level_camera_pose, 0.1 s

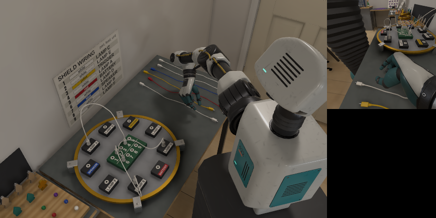R 159 1062 1036, 47 78 -42, -65 -1 -76, 13, tips 15 27 124, 15 66 126, 7 43 74, -10 40 66, -22 39 59. Base. Camera 1142, 0 72 69, 100 0 0
R540765509547578458435499424013t500500500i500500500m500500500r500500500l500500500 B500500500

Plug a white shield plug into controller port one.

R549767510549579462439499421013i500499500m500500499
